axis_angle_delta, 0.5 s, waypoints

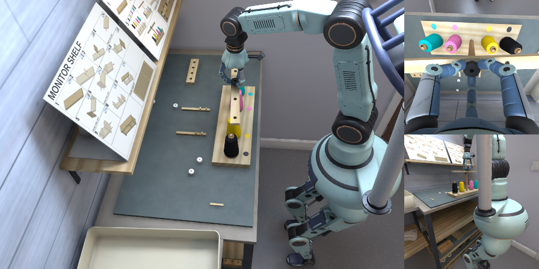R 373 -190 1140, 0 0 -100, 53 85 0, 26, tips 0 -20 145, 18 10 145, -19 11 145. Base. Camera 366 767 2053, 10 -61 -79, -100 -7 -8

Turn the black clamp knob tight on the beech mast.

position: 0.0 0.0 -0.1; rotation: -0.01 0.01 -1.00 58.7; gripper: 1.1; thumb: 0.0 2.4 -1.4; index: -3.1 -1.7 -2.3; middle: 3.0 -1.9 -2.2
base: 0.0 0.0 0.0
